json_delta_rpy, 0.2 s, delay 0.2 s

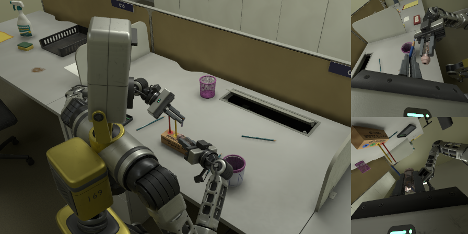R 353 26 198, 7 100 -6, -95 9 31, 21. L 388 86 251, 30 -85 -44, -87 -5 -48, 5. Base. Camera -295 -743 1053, 50 63 -59, 77 -64 -4

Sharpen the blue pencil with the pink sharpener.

{"right": {"grip": 0.11}, "left": {"position": {"x": 1.3, "y": 15.4, "z": -12.8}, "rotation": {"roll": -9.0, "pitch": 4.2, "yaw": 6.9}, "grip": 0.00}}
